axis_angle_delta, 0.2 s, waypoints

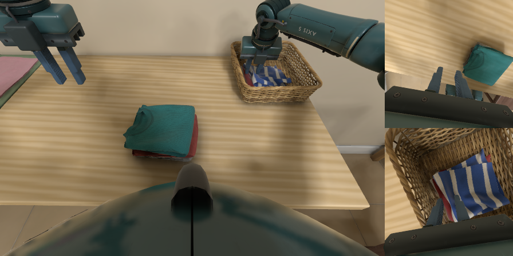R 653 -210 54, 27 -7 -96, -14 -99 4, 26. L 408 245 203, -1 2 -100, 1 -100 -2, 29. Base. Head 0 52. Camera 105 0 424, 62 0 -79, 0 -100 0

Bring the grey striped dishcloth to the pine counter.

right position: 0.0 0.7 0.0
head: 0.1 0.0
